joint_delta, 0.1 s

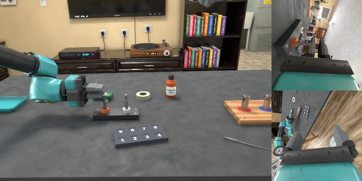R joints -8 -10 141 -49 13 -106, 446 -276 1145, 65 19 -74, -30 -83 -47, 94. L joints 10 69 49 78 71 149, 837 144 889, 35 -94 -1, 0 -1 100, 12. Camera 295 -247 1155, 83 40 -38, 42 -91 -3

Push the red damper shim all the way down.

L501504499501500497500
